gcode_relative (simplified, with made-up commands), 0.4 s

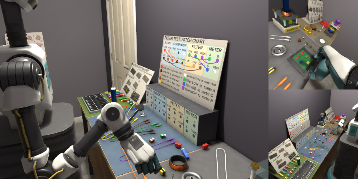R 367 -350 166, 20 11 -97, 40 -92 -2, 19, tips 17 23 106, 17 71 107, 6 43 74, -10 40 66, -21 39 60. Base. Camera 164 -877 637, 28 91 -32, 95 -31 -3

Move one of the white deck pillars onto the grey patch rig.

G91 G1 X0.6 Y-0.7 Z-0.5 A0.0 B0.0 C0.0 S18.9
M100 (base) 13.9 90.3 4.7
